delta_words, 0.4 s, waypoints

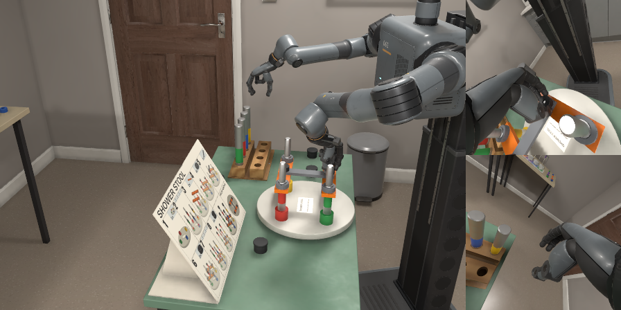R 95 682 1870, 0 100 1, -93 0 38, 49, tips 17 14 124, 26 79 124, 6 80 125, -13 41 67. L 286 740 1324, 0 100 0, -66 -1 -75, 22, tips 18 -28 123, 25 -67 124, 6 -67 124, -13 -40 64. Base. Camera 916, -1 46 89, 100 3 0

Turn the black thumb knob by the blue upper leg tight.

R right 0 close 1t500500500i500500500m500500500r500500500 L left 3 down 1 away 1 cw 48 close 16t504464484i498520493m500521491r500500496 B500500500
